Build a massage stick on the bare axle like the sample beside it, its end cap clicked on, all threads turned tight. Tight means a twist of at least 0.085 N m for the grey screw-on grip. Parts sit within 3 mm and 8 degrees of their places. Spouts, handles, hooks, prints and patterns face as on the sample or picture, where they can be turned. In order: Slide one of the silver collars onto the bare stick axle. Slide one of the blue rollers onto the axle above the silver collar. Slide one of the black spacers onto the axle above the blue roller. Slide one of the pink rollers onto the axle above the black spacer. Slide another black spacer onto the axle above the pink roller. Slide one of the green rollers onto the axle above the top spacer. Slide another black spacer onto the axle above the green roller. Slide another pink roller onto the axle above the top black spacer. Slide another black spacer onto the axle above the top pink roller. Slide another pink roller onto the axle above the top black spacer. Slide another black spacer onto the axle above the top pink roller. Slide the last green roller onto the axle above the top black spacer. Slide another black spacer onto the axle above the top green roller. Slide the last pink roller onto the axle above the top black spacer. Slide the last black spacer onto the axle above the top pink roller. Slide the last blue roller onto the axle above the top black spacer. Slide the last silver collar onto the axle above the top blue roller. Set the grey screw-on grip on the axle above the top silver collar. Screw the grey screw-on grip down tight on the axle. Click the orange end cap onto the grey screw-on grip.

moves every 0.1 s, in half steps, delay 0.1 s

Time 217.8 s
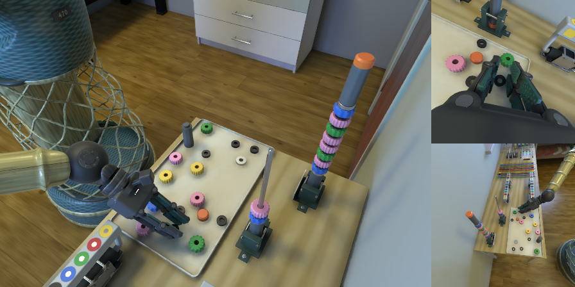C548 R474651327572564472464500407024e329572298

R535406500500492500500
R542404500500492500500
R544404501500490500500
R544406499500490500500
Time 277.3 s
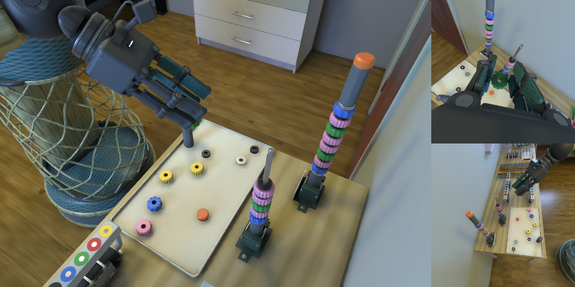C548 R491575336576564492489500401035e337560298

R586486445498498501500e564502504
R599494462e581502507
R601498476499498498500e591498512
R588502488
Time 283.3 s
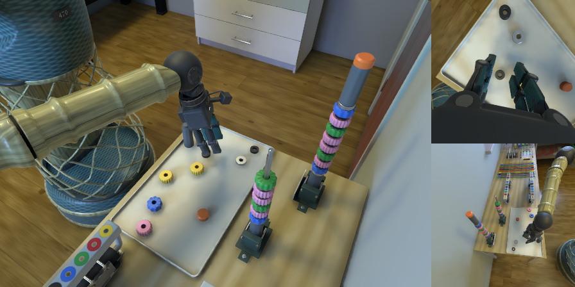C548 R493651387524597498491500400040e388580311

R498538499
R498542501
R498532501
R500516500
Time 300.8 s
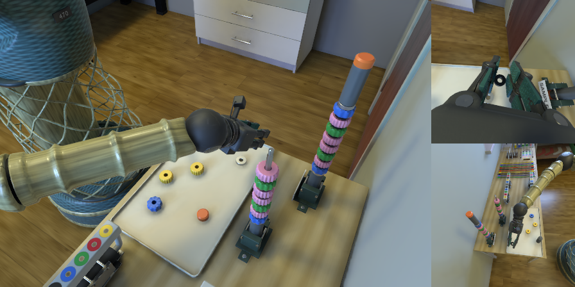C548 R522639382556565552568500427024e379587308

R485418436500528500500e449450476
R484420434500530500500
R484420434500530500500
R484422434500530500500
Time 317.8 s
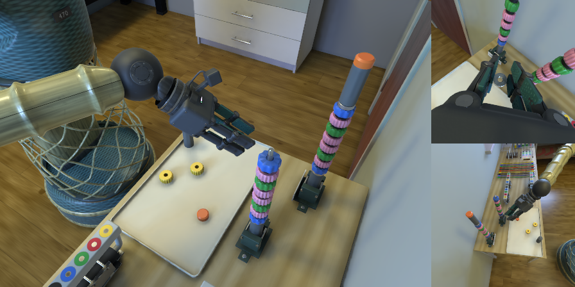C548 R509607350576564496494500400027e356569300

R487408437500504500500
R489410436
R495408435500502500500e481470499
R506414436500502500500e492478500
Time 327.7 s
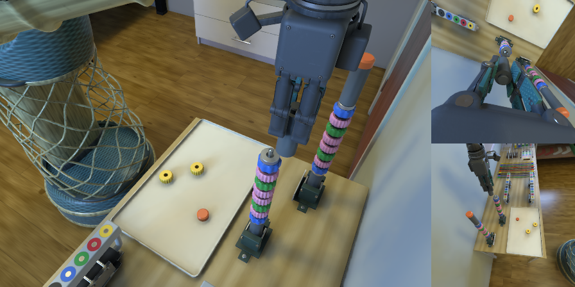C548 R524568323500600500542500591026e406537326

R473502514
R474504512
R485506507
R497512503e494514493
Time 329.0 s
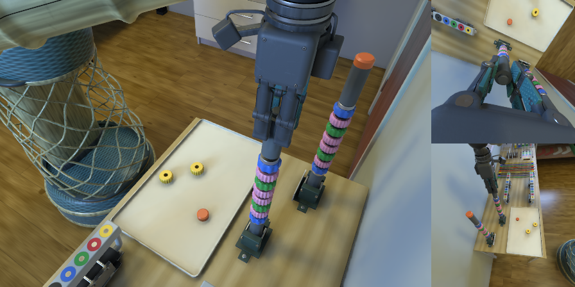C548 R519572325500600500546500589026e401536322

R500500500500604500500
R500500500500604500500
R500500500500604500500
R500500500500604500500
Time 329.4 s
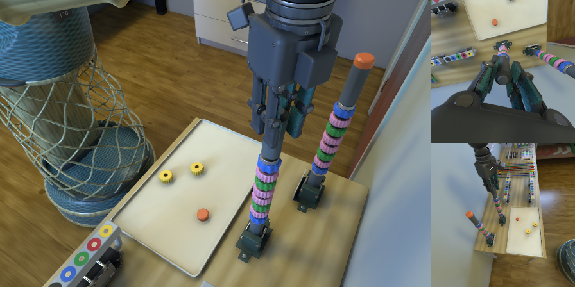C548 R519573325500600500595500531026e400530323

R500500500500604500500
R500500500500604500500
R500500500500604500500
R501500502500604500500
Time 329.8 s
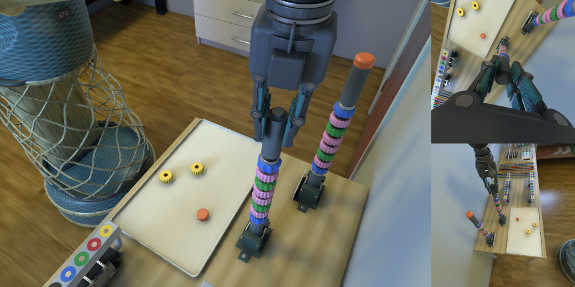C548 R519573325500600500589500454026e399526324

R501500502500604500500
R500500500500604500500
R500500500500602500500
R502500499499602498500
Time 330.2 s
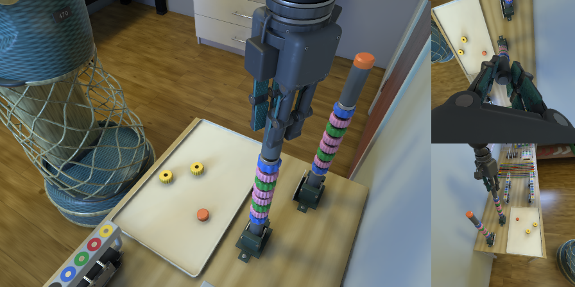C548 R519573325500600500530500405026e399523326

R502500499499604498500
R502500499499604498500
R502500499499604498500
R502500499499604498500
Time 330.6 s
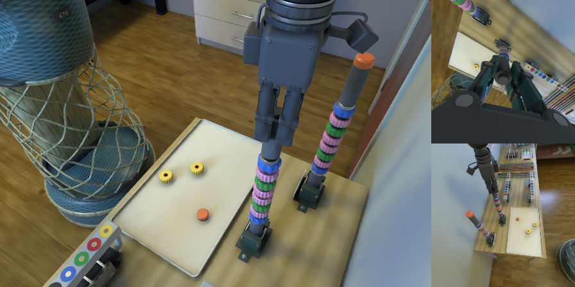C548 R519573325499600500454500411026e399519327

R502500499499604498500e497488505
R502500499499604498500
R502500499499604498500
R502500499499602498500
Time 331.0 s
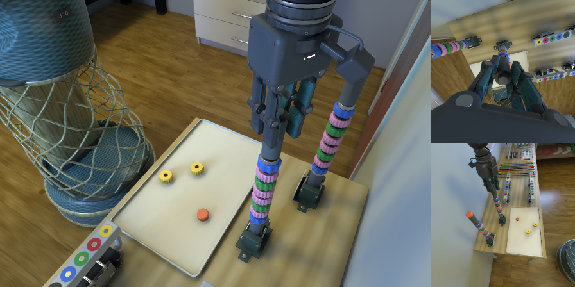C548 R519573325499600500404499471026e399516329

R502500499499604498500
R502500499499604498500
R500500500499604498500
R500500500498602499500
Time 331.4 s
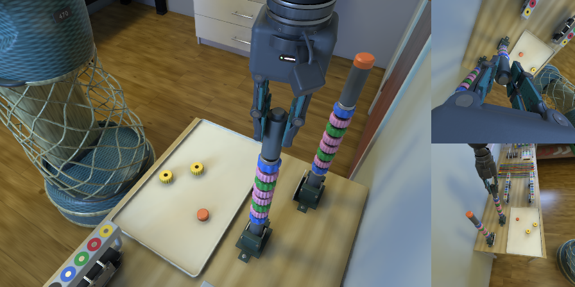C548 R519573325499600501412499547026e399511332

R500502500498602499500
R500500500499596498500
R500500500498560499500
R500500500498522501500
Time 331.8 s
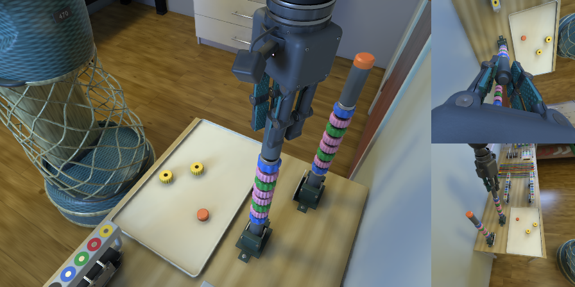C548 R519573325500600501465499594026e400507335

hold
hold
R500502500498500499511
hold
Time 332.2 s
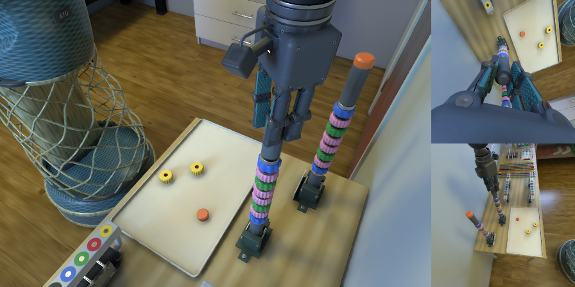C548 R519573325500600501469499595026e399507335

R500500500
R500498500500498500500
R501498502500492500500
R501498502500456500500
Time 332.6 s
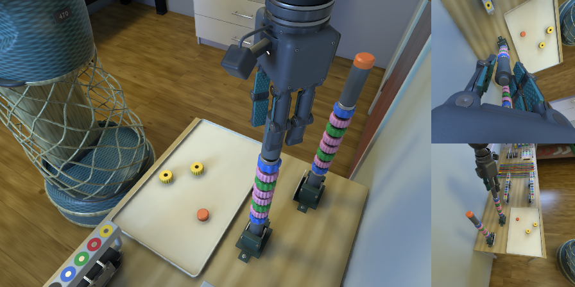C548 R519573325500600500468500595037e399507335

R500498500500416500500
R500500500498398501500
R500502500498396501500
R501500502500396500500
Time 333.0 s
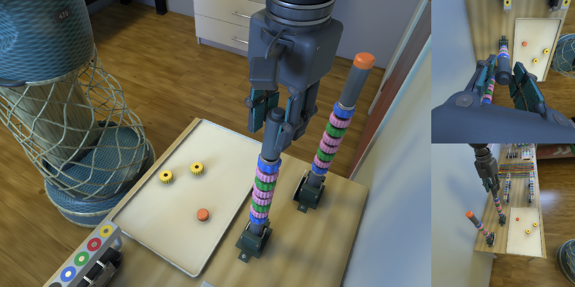C548 R519573325500600500419500558037e399511332

R499500502500396500500
R498500501500396500500
R500498500500396500500
R501500502498396501500
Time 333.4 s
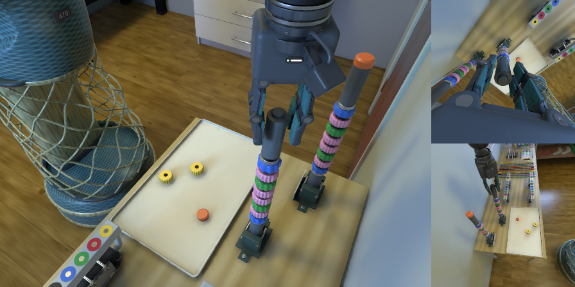C548 R519573325500600500401500483037e399516329

R501502502498396501500
R501498502500396500500
R500498500500396500500
R500500500500396500500e501524489
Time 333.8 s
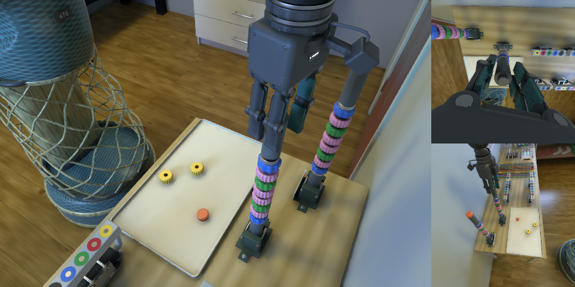C548 R519573325500600500443500418037e399520327

R501500502500396500500
R501500502498396501500
R498500501498396501500
R499498502500398500500
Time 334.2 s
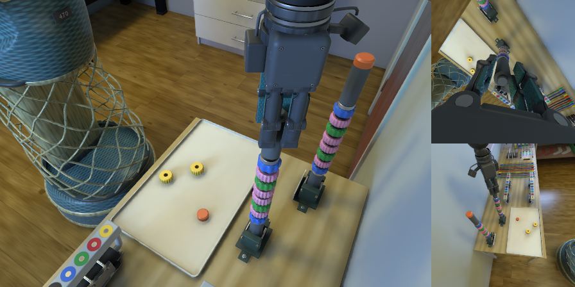C548 R519573325500600500519500402037e399524325

R501500502500396500500
R500502500498396501500
R501500502499396502500
R501498502501396502500
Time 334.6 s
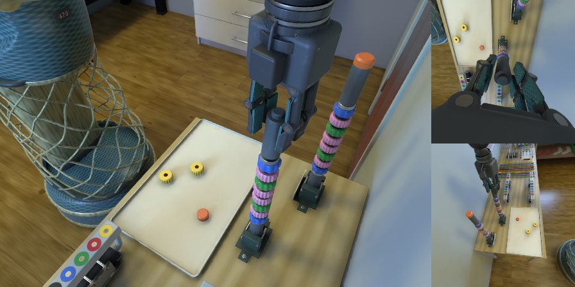C548 R519573325500600500583500444037e399527324

R501498502500396500500
R500500500500396500500
R500500500500398500500
R501500502500400500500
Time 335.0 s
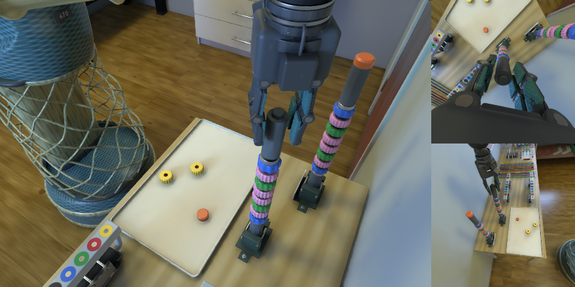C548 R519573325500600500598500520037e400530323

R499500502498400501500
R500498500498400501500e505516496
R500500500500402500500
R500500500500402500500
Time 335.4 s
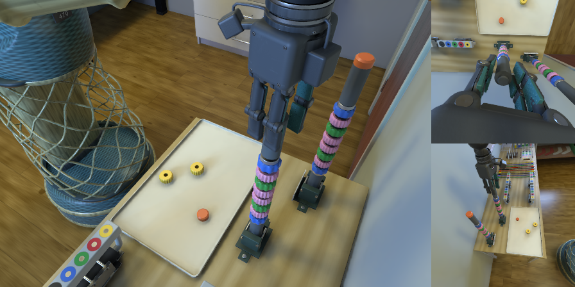C548 R519573325500600500557500582037e400533323

R500500500500416500500
R499498502500454500500
hold
hold
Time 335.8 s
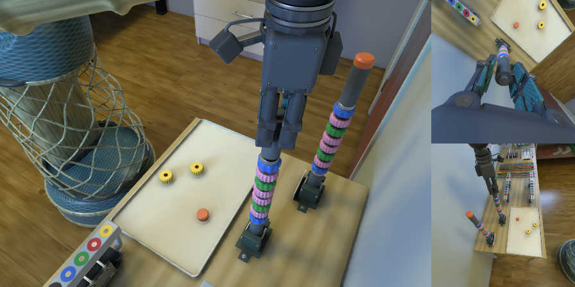C548 R519573325500600500512500599037e400534322

R500500500500502500479
hold
hold
hold
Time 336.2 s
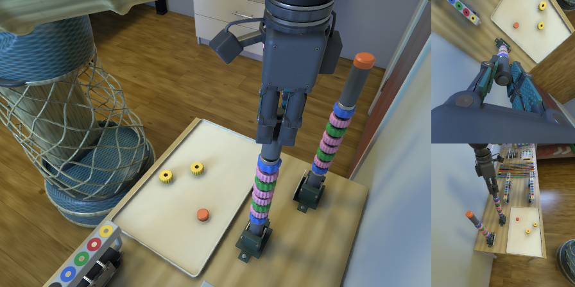C548 R519573325500600500513500599026e400534322

R500500500498502501500
R502500501498534501500e495468510
R502500499500574500500e494452514
R500500500500594500500
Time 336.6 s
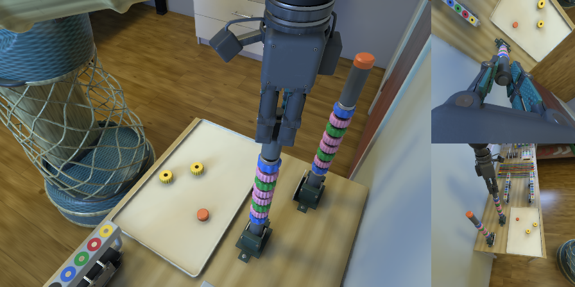C548 R519573325500600500531500595026e400528324

R500500500500600500500
R500500500500602500500
R500500500500602500500
R502500499500604500500
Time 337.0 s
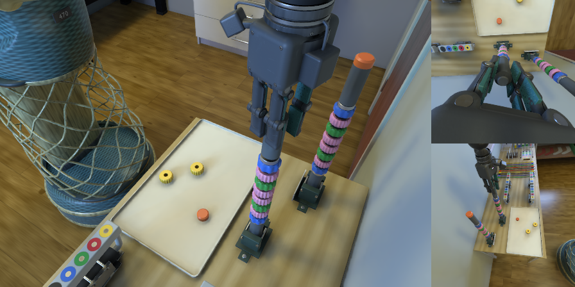C548 R519573325500600500588500548026e399525325

R500500500500604500500
R500500500500604500500
R500500500500606500500
R500500500500606500500
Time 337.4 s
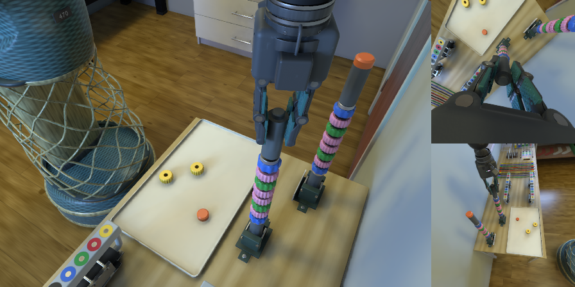C548 R519573325500600500596500471026e399521327

R500500500500604500500
R500500500500604500500
R500500500499604498500
R500500500499604498500
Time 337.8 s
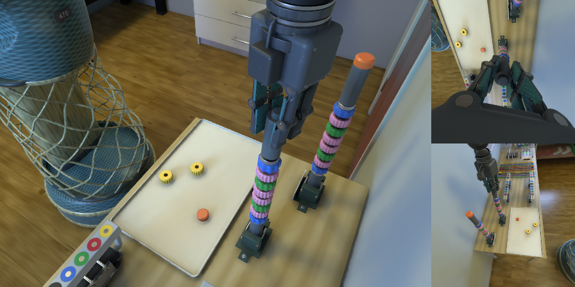C548 R519573325499600500546500411026e399517328

R500500500499604498500
R500500500499604498500
R500500500499604498500
R500500500499606498500
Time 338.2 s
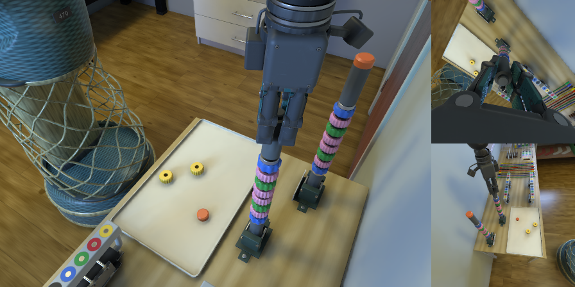C548 R519573325499600500469500405026e399513331

R500500500499604498500
R500500500499604498500
R500500500499604498500
R500500500499604498500
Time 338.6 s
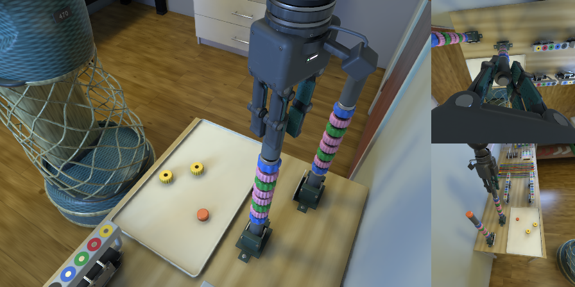C548 R519573325499600500410500456026e400508334

R500500500499606498500
R500500500499604498500
R501500502499604498500
R501500502499608498500e506468525
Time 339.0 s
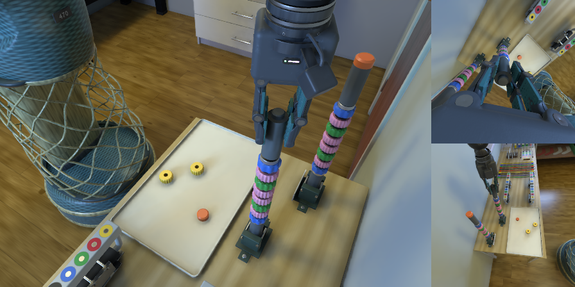C548 R519573325500600501406499533026e400503338

R501500502499610498500
R501500502498610501500
R500500500498588501500
R500500500500544500500
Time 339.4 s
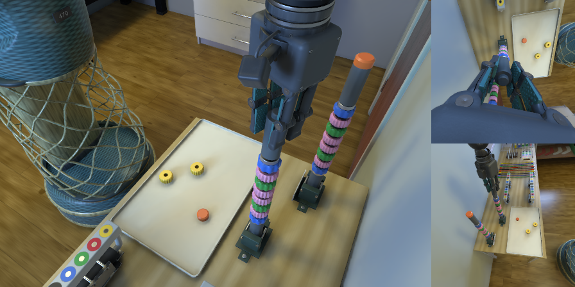C548 R519573325500600501460499591026e402497344

R500500500500512500500
hold
hold
R502500501498500501511
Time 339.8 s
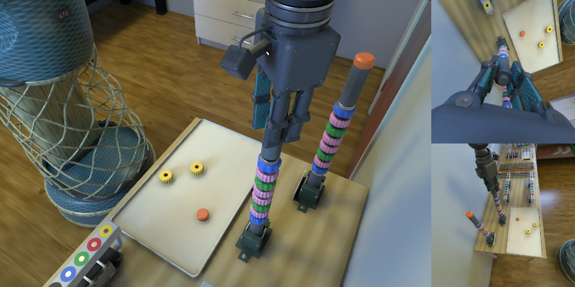C548 R519573325500600501470499595026e402497344

hold
hold
R498498501
R498498501500478500500
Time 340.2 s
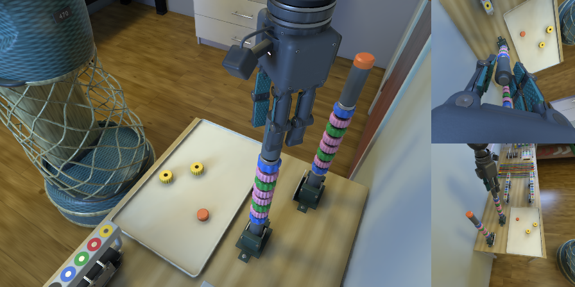C548 R519574325500600500470500595037e402497344

R500498500500436500500
R500500500500404500500
R500502500500392500500
R501500502500390500500
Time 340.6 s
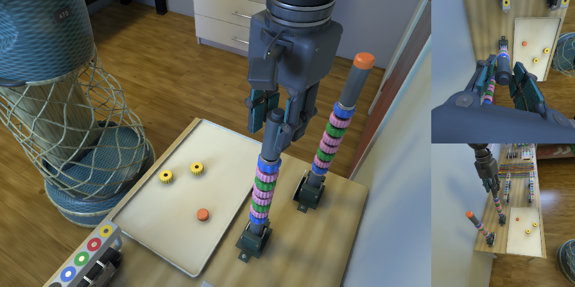C548 R519573325500600500420500559037e401501340

R501498502500394500500
R501500502500396500500
R500500500500396500500
R498500501500396500500
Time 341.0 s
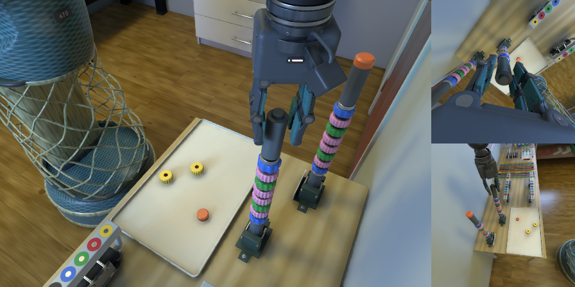C548 R519573325500600500401500483037e400507335

R500500500500396500500
R500500500500396500500
R501500502498396501500
R501500502498396501500
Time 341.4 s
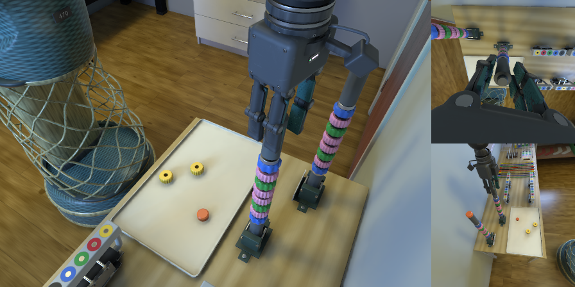C548 R519573325500600500443500418037e399512331

R499500502500396500500
R500500500500396500500
R500500500500396500500
R501500502501396502500
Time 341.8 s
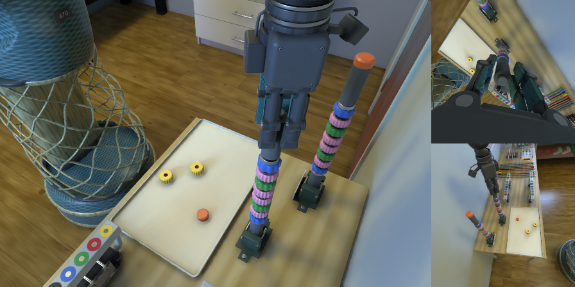C548 R519573325500600500519500402037e399517328

R501498502500396500500
R501500502500396500500
R498500501498396501500
R500498500498396501500
